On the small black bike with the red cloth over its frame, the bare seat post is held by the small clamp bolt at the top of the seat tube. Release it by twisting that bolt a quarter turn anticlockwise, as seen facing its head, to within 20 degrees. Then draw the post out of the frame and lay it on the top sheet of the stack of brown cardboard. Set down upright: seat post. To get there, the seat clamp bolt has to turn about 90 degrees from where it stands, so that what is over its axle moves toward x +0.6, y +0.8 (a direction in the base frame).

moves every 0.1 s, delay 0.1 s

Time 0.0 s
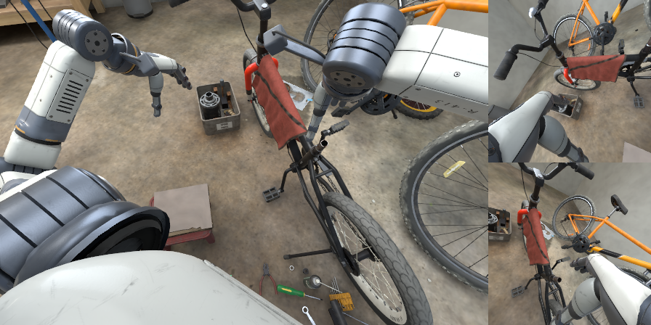C559 R536577323500600500552500586096t515488623i521606624m504606625r487607622l472604602e580529263 L451590353500600501449500414096t515512623i521394624m504394625r487393622l472396602e406575284

hold
Lm500502500
Li498500500m500519499r500511501l500502501
Li496500500m500544485r500542494l502524507
Li495500500m501556462r502564467l506554496
Li496500500m502543456r503553448l507562468
Lm502520467r502525452l504540454
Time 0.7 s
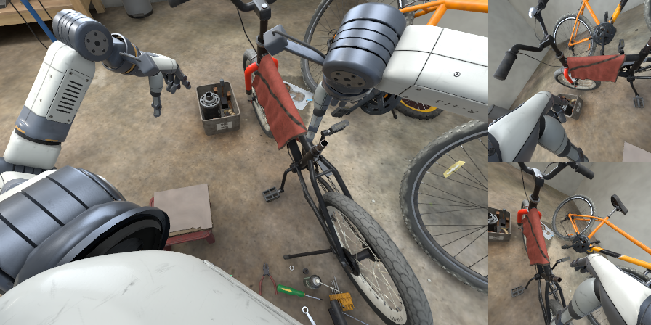C559 R536577323500600500552500586096t515488623i521606624m504606625r487607622l472604602e580529263 L451590353500600501449500414074t515512623i516395624m505452592r489456593l477448599e406575284

Lm501505486
Lm501501493l501500485
Lt500499501i500502501m500500495r500500497l501500494
R503500499 L500502501500501501500t500488501i500517501l501500496
R507500496 L500505501501502502500i500516501
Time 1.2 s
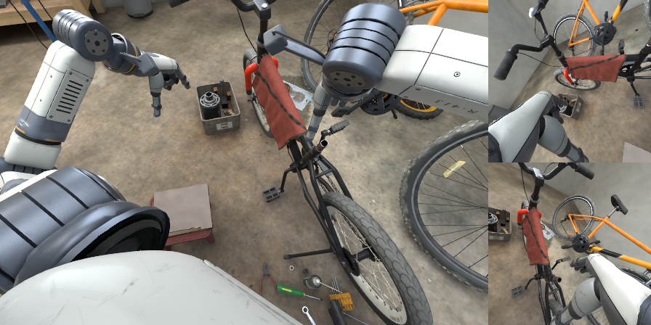C559 R537577323500600500552500586096t515488623i521606624m504606625r487607622l472604602e581529263 L451590353499600501449500414068t515511623i515399625m506457574r490460566l479461561e406575284

R515500492 L501510503501503505500t500486501i500513500
R524500487 L501516505502506507500i500511500
R534500483 L501521506503508510500t500495498i500513500
R541500479 L502526507503509512500t500491499i500513500
R544500477 L502528508503510513500t500489500i500512500
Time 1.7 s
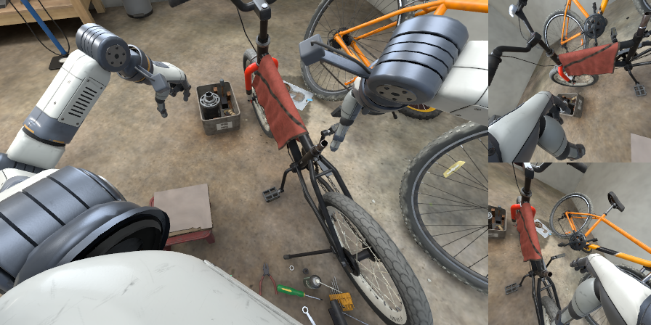C559 R552577315500600500552500586096t515488623i521606624m504606625r487607622l472604602e593530251 L451600356484599505439494421039t515494624i515423625m506457574r490460566l479461560e405574285

R544500476 L501529509504511514500t500487500i500512500
R544500477 L501529509504511514500t500489500i500511500
R544500477 L502529508503511513500t500490500i500505500
R545500477 L502527507503510512500t500490500i500504500
R545500477 L502523506503509511500t500490500
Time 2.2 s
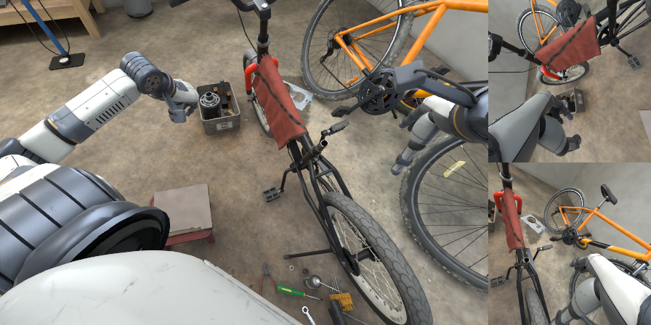C559 R576577302500600500552500586096t515488623i521606624m504606625r487607622l472604602e604534226 L450616361461591516428481434016t515477624i516435626m506457574r490460566l479461560e406571289

R541500479 L502517505503506508500t500498499i500507498
R535500482 L501511503502504504500t501488497i502516495m500500498r500500498l500500498
R527500486 L501506501501502502500t500497499i500503499m500499500r500500501l501500500e500499501
R516499492 Lt501487497i501508497m500500498r500500499l500500498
R509499496 Lt499503502i498490503m500500502r500500501l500500501
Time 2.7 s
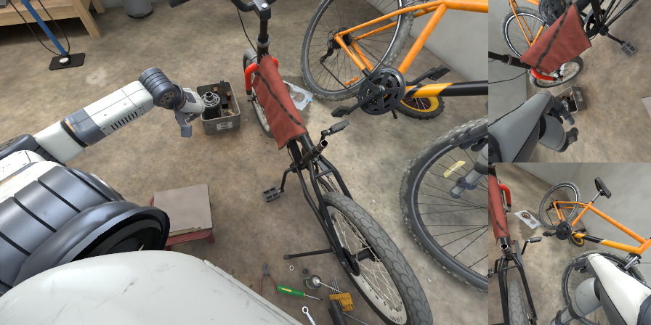C559 R593577293500600500551500586096t515488623i521606624m504606625r487607622l472604602e606537209 L450621363455587522425477438001t516467623i516445623m506456573r490460565l479461559e407571291

Lt500498500i500500501m500501500l500500499
L500500500t499506502i498490503m500500502r500500501l500500501
Li499495501
hold
L500501500500501500500
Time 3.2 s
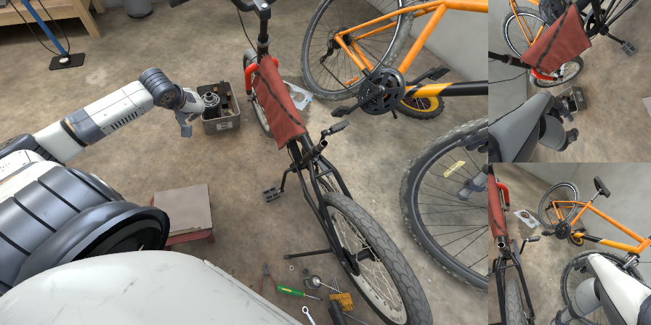C559 R594577293500600500552500586096t515488623i521606624m504606625r487607622l472604602e606537209 L450621363455587522425477438007t515469624i515437625m506456575r490460566l478461559e407571291

L500504501500502502500
L499508502501504505500
L499513502502508508500e504508500
L500518502503512511500e506511499
L502522503504515514500e508513500
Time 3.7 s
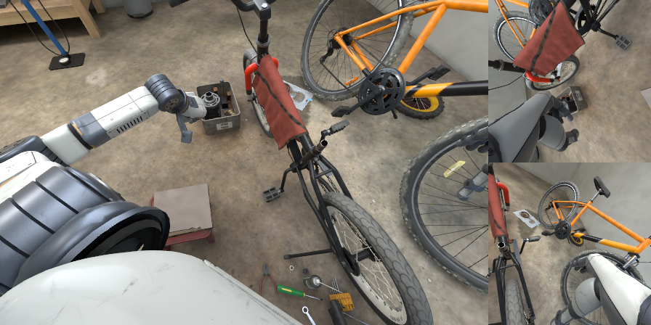C559 R594576293500600499552500586096t515488623i521606624m504606625r487607622l472604602e606537209 L450626364448580529422469446008t515470624i515437625m506456575r490460566l478461559e409574291

L505525503505519517500e510514501
L509527503505522519500e512516501
R500500500 L514527503506527522500e515517501
L521526502507531525500
L530524501509534527500
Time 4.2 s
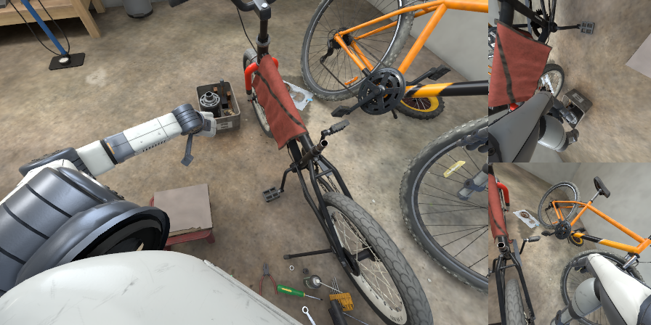C559 R594576293500600500552500586096t515488623i521606624m504606625r487607622l472604602e606537209 L456640367442553562422441478008t515470624i515437625m506456575r490460566l478461559e417583292

L539521500510537528500
L548517498512541529500
L557512495514543529500
L563507491515543529500
L568503485518544529500
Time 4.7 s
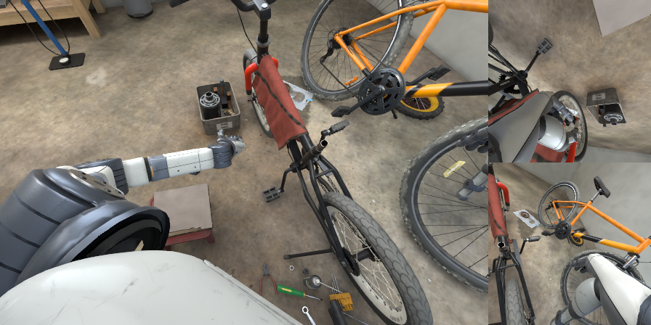C559 R594577293500600499552500586096t515488623i521606624m504606625r487607622l472604602e606537209 L485647367488512599461408506008t515470624i515437625m506456575r490460566l478461559e430592294

L571500479520544528500
L570498474521542526500
L567496470522540524500
L560495467523536521500e521502507
L554495465522533518500
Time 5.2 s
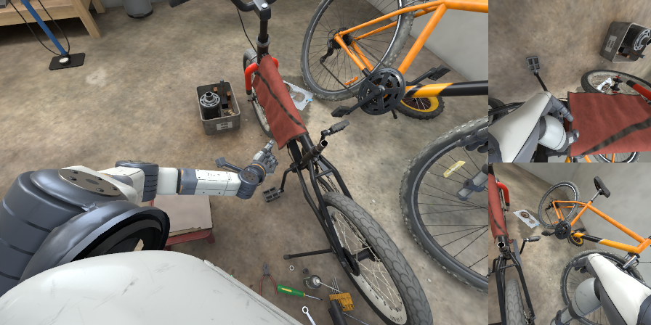C559 R594577293500600499552500586096t515488623i521606624m504606625r487607622l472604602e606537209 L525645351563486577507403477008t515470624i515437625m506456575r490460566l478461559e443596297

L544496467520528515500
L535497470518523512500
L526498475514518509500
L517499483510512507500
L510499490506507504500
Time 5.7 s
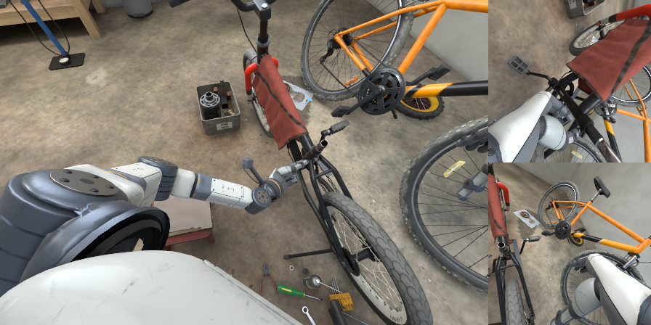C559 R594577293500600500552500586096t515488623i521606624m504606625r487607622l472604602e606537209 L544643335590485541511417446008t515470624i515437625m506456575r490460566l478461559e450597298

L504500496502503501500
hold
hold
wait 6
L501500502
L503500504
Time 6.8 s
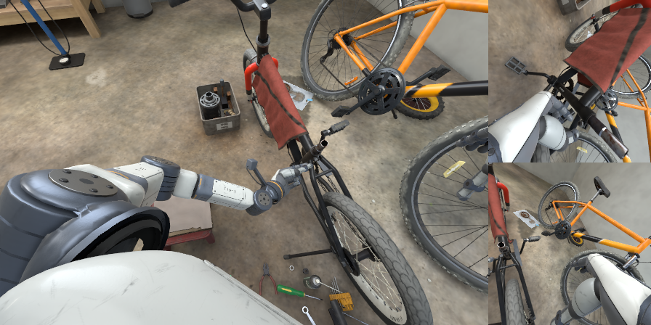C559 R594577293500600500552500586096t515488623i521606624m504606625r487607622l472604602e606537209 L545644334591486539511418444008t515470624i515437625m506456575r490460566l478461559e451597298

L506500506499500500500
L508501508
L508501508
L508500506
L507499505
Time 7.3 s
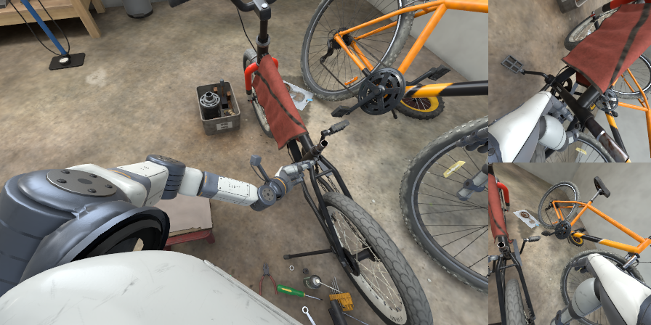C559 R594577293500600500552500586096t515488623i521606624m504606625r487607622l472604602e606537209 L549644338591486539511417445008t515470624i515437625m506456575r490460566l478461559e455596299

L507499503
L506499502
L504499502
L502500501
hold
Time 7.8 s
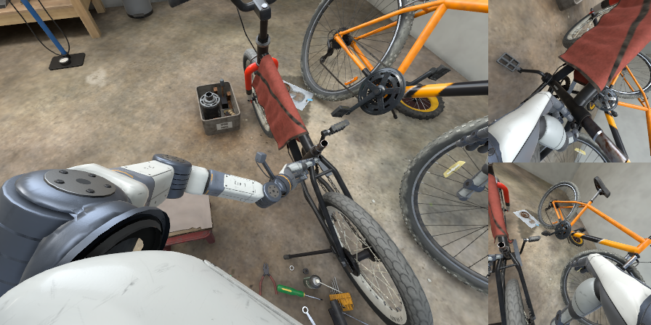C559 R594577293500600500552500586096t515488623i521606624m504606625r487607622l472604602e606537209 L552643339591486539511417445008t515470624i515437625m506456575r490460566l478461559e457596299

hold
Lt500496500i500505500
hold
Lt500496500i501505500
Lt500501500i501505500
Li501505500
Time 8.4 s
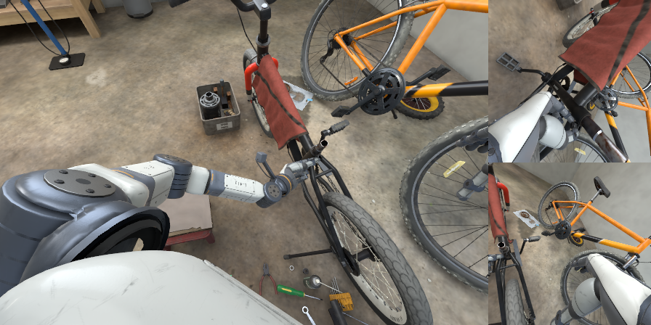C559 R594577293500600500552500586096t515488623i521606624m504606625r487607622l472604602e606537209 L552643339591486539511417445004t515468625i516442626m506456575r490460566l478461559e457596299

Lt500498500i500501500
Lt501485496i501511496m500500498r500500499l501500499
Lt503473490i504521489m500500497r500500497l501500497
Lt504466485i506529484
Lt504468485m500500497r500500497
Li506529484m500500497r500500497l501499498
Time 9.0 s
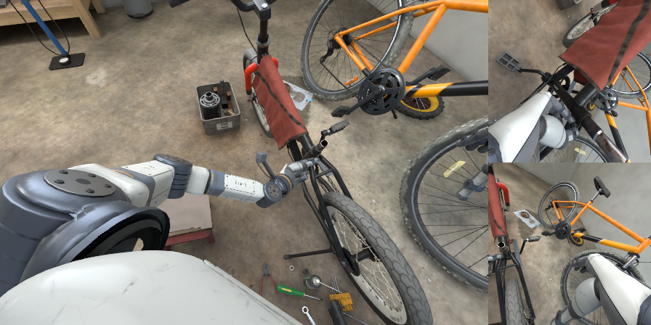C559 R594577293500600500552500586096t515488623i521606624m504606625r487607622l472604602e606537209 L552643339591486539511417445001t515466624i516445625m506456572r490460563l479461557e457596299

Lm500500497l501499498
Lm500500497r500500497l501499498
Lm500500497r500500497l500500498
hold
L500500501499500499500m500500497r500499497l500500498
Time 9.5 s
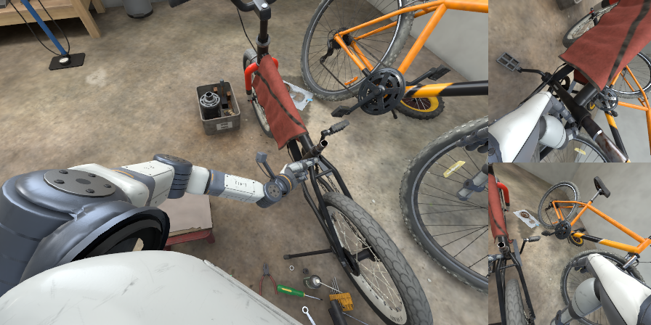C559 R594577293500600500552500586096t515488623i521606624m504606625r487607622l472604602e606537209 L552643339591486539511417445001t515466624i516444625m506456567r490460559l479460553e457596299

L500500501496501498500
L499500500493501498500
L499500500492502497500m500500497r500499499l500499499
L500500500492502497500
L500501500492502497500
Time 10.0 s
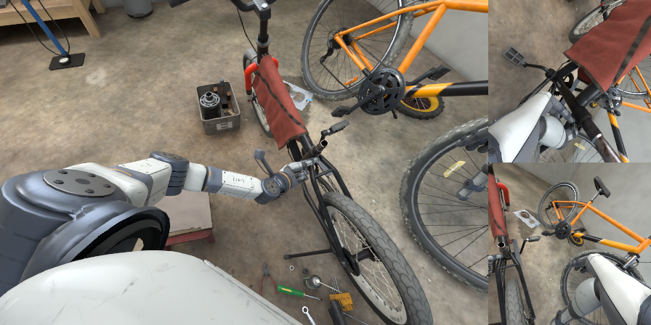C559 R594577293500600500552500586096t515488623i521606624m504606625r487607622l472604602e606537209 L552643339591486538505411455001t514466624i516445625m506456563r490459557l478459552e455595301

L499501500492502497500m500499499r499499499l500499499
L499501500492501497500
L500501500493501498500
L500501499495501498500
L499501499495501498500
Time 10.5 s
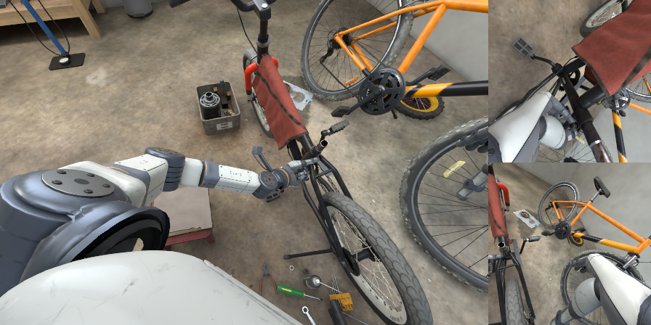C559 R594577293500600500552500586096t515488623i521606624m504606625r487607622l472604602e606537209 L552643339591486538499406467001t512466624i517445625m506455563r490458556l478458551e453594302

L499501499494502498500t509468486r500499500
L499501499494502498500
L500501499494501498500
L500501499494501498500
L499501499494501498500
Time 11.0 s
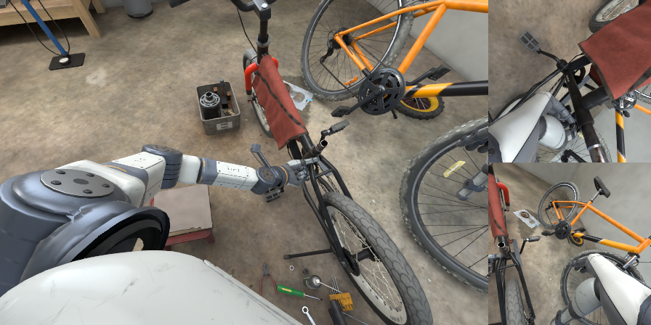C559 R594577293500600500552500586096t515488623i521606624m504606625r487607622l472604602e606537209 L552643339592486538494403478001t511466624i517445625m506455563r490457556l478458551e452593303

L499501499494502498500
L499501499494502498500t511468485i505527485
L499501499495501498500
L500501499494501498500t513468485
L499501499494501498500
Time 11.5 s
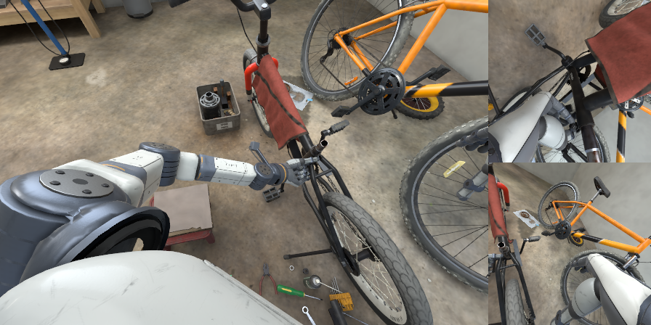C559 R594577293500600500552500586096t515488623i521606624m504606625r487607622l472604602e606537209 L552643339592486537490401488001t510466624i517446625m506455563r490457556l478458551e451592304

L499501499494502498500
L499501499494502498500
L499501499493501498500t515468485i505527486
L499501499493501497500
L499501499492502497500
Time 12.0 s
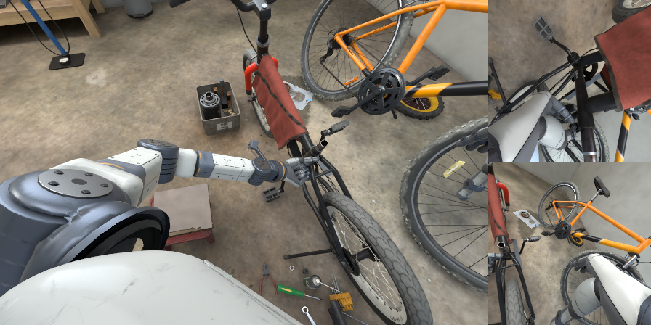C559 R594577293500600500552500586096t515488623i521606624m504606625r487607622l472604602e606537209 L552643339592486537485401500001t510466624i517446625m506455563r490457556l478458551e451591305

L499501499492502497500
L499501499492502497500t516467485i505526486
L499501499492502497500
L499501499492501497500
L499501499492501497500t517467484
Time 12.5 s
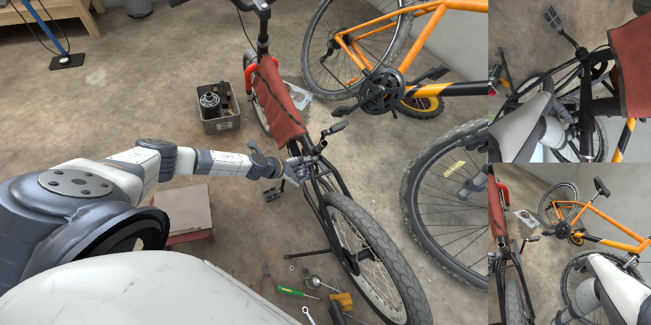C559 R594577293500600500552500586096t515488623i521606624m504606625r487607622l472604602e606537209 L552643339592486536480403515001t510466624i517446625m506455563r490457556l478458551e450590305

L499501499492502497500
L499501499492502497500
L499501499492502497500
L499501499492502497500
L499501499492501498500
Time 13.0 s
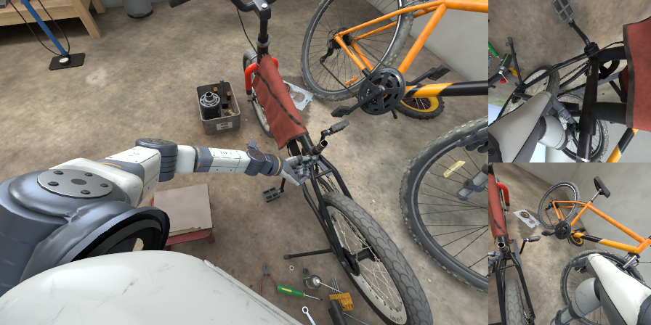C559 R594577293500600500552500586096t515488623i521606624m504606625r487607622l472604602e606537209 L552643339593485535475408529001t512466624i517446625m506455563r490457556l478458551e451590306

L499501499492501498500t517466484i505526487
L499501500493502498500
L499502500495501498500
L499502500497500499500
hold
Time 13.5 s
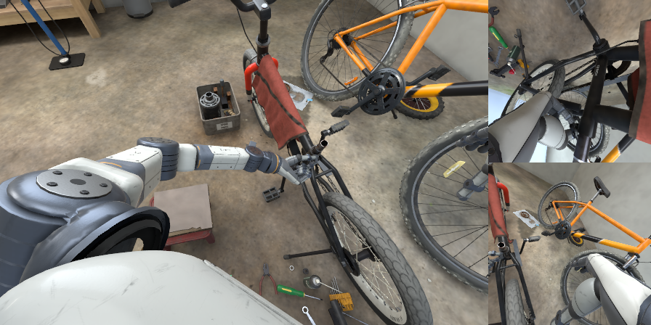C559 R594577293500600500552500586096t515488623i521606624m504606625r487607622l472604602e606537209 L552643339593486535472412539001t513467624i516445625m506455563r490457556l478458551e452590306

hold
L499502500
L499502500500500500500
hold
hold
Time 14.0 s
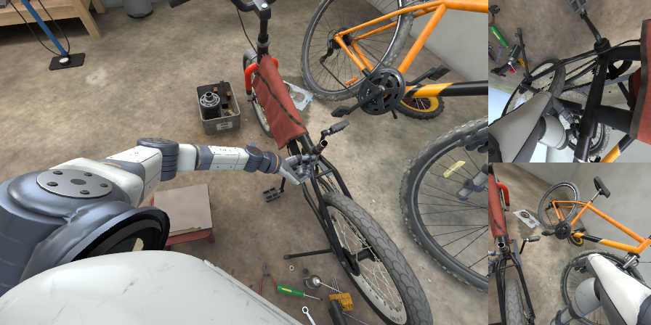C559 R594577293500600500552500586096t515488623i521606624m504606625r487607622l472604602e606537209 L552643339593485535472412539002t515467624i516445625m506455563r490457556l478458551e452590306

L500500500500500500500
hold
hold
hold
L500500500
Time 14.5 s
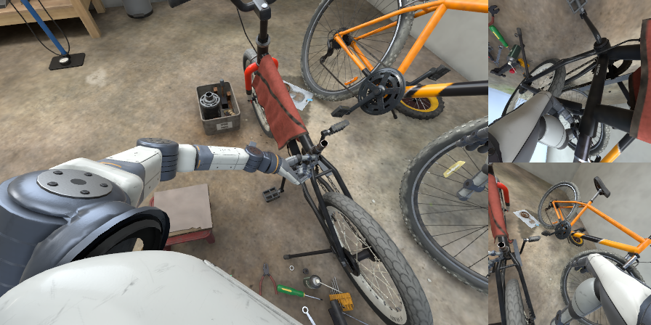C559 R594577293500600500552500586096t515488623i521606624m504606625r487607622l472604602e606537209 L552643339593485535472412539001t516466624i516445625m506455563r490457556l478458551e451590306

hold
hold
hold
hold
L499502501506499503500t507481493i503516494
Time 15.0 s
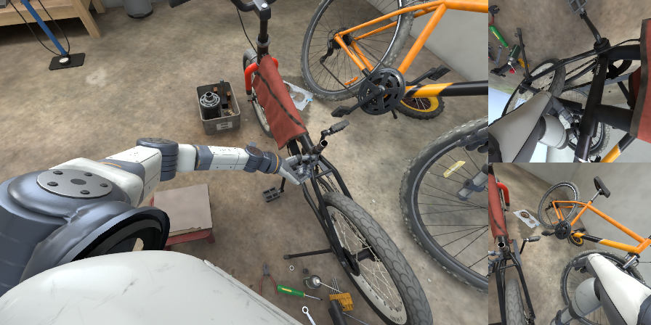C559 R594577293500600500552500586096t515488623i521606624m504606625r487607622l472604602e606537209 L552643339593485535472412538001t517466624i516445625m506455563r490457556l478458551e451590306

L499503501513497506500t500498500i500502500
L499502501516496507500t500502500i500498500
L498501502517497507500t500503500i499497500
L497500501516497506500t500501499
L497499499515497505500
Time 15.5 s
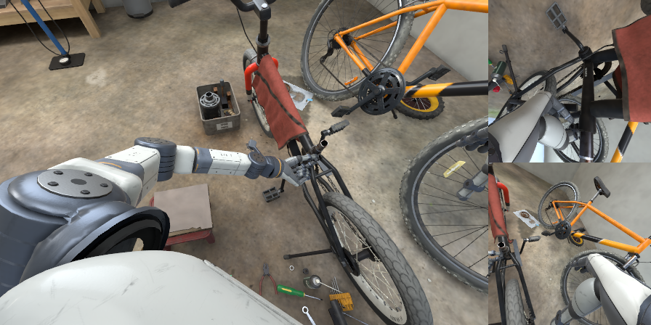C559 R594577293500600500552500586096t515488623i521606624m504606625r487607622l472604602e606537209 L551643339592486536482402511006t517470625i516442626m507455563r490457556l478458551e450590306

L495500497522496508500
L494501497530494511500
L494501496533493512500t500499500i500499499m500500502r500501502l500501501
L494500496530494511500t499498500m500502504r500501504l500502504
L495500497526495510500i500498500m500502507l501503504
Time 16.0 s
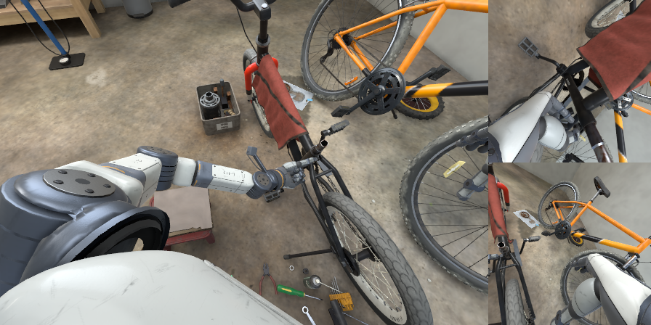C559 R594577293500600500552500586096t515488623i521606624m504606625r487607622l472604602e606537209 L548644337592486538503408460006t517469624i516441625m507455564r490458558l478459552e450594301

L496500499521495508500m500501504r500501506l501501505
L498500499514497505500t499499500m500500507
L500500500509498503500r500501505l500500503
Lr500501503
Lm500500502r500500502l500500502
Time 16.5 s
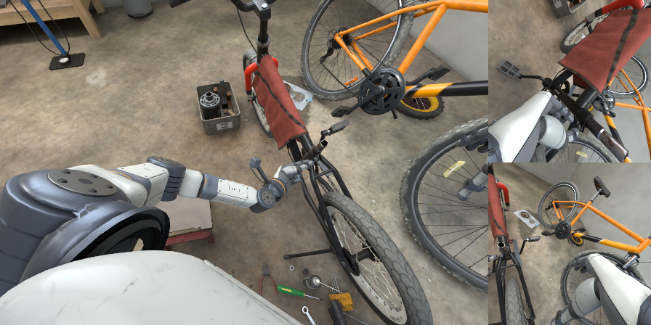C559 R594577293500600500552500586096t515488623i521606624m504606625r487607622l472604602e606537209 L547644337591486539514422439004t515467624i516439626m507457573r490460565l478461558e454597298

Lr500500501
hold
Ll501500501
hold
Lt500503500i500497500
L502500500
L504500501
L506499503501500500500i499499500
L507499503
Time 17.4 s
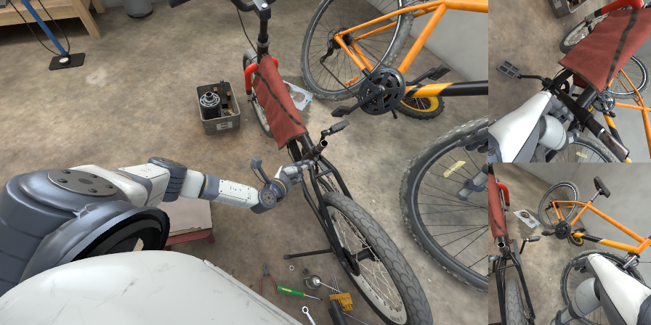C559 R594577293500600500552500586096t515488623i521606624m504606625r487607622l472604602e606537209 L548644337591485539514422439008t515470624i516437625m507457574r490460566l479461559e455597298

L508499503
L507499503
L505499502
L503499501
L502500501
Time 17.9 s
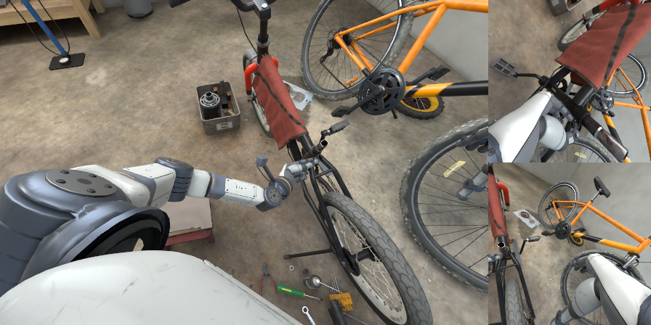C559 R594577293500600500552500586096t515488623i521606624m504606625r487607622l472604602e606537209 L551643339591485539514422439008t515470624i515437625m507457574r490460566l479461559e458597298

hold
L500500500
hold
Lt500496500i501505500
hold
Li501505500
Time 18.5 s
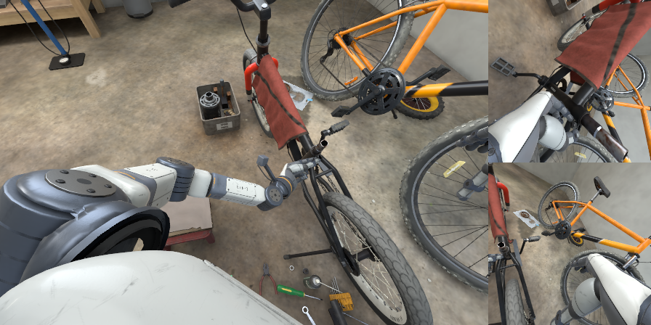C559 R594577293500600500552500586096t515488623i521606624m504606625r487607622l472604602e606537209 L552643339591485539514422439006t515468624i516439626m507457574r490460566l479461559e458597298

Lt500496500i501505500
Lt500495499i500506498
Lt502484494i503517493m500500497r500500498l500500498
Lt503473488i505527486r500500497
Lt503470486i506529484m500500497l501500497
Li505530484m500500497r500500497
Lm500500497r500500497l501499498
Lm500500497l500500498
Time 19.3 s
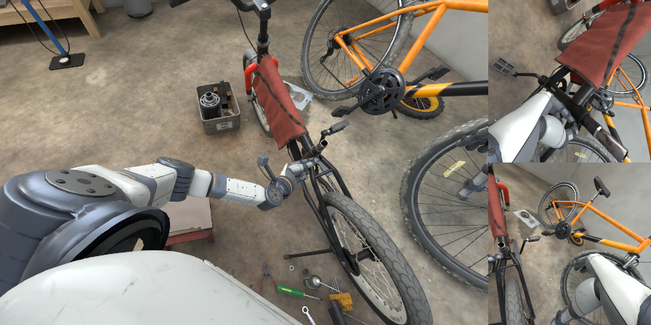C559 R594577293500600500552500586096t515488623i521606624m504606625r487607622l472604602e606537209 L552643339591485539514422439000t516465624i516443625m507456570r490460562l479461556e458597298

Lm500500497r500500497l500500498
hold
Lm500500497r500499497l500499498
hold
Lm500500497r500499498l500499498
L500500500497501499500
L499500500493502497500m500499498r500499498l500499498
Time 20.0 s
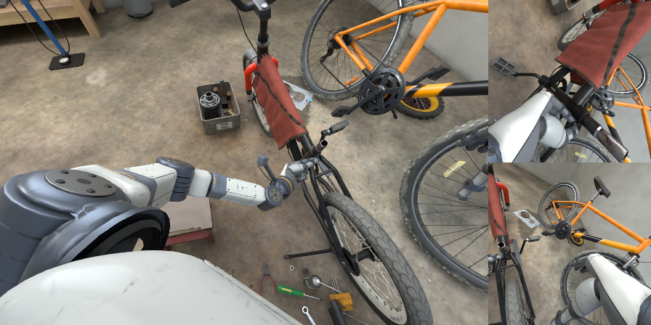C559 R594577293500600500552500586096t515488623i521606624m504606625r487607622l472604602e606537209 L552643339591485539513422439000t516465624i517443625m507456564r490459558l478459552e458597298

L499500500491502496500
L500500500491501497500
L500500500492501497500r499498499
L499500500492502497500
L499501500493502497500t506471487
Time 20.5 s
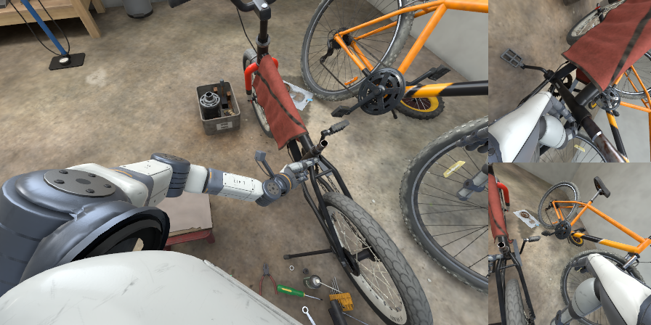C559 R594577293500600500552500586096t515488623i521606624m504606625r487607622l472604602e606537209 L552643339591486539506412452000t514464624i517443625m507455563r490457556l478458551e455596300

L500501499494501498500
L499501499494501498500
L499500499494502498500
L499501499494502498500
L500501499494501498500t508471486i505529485
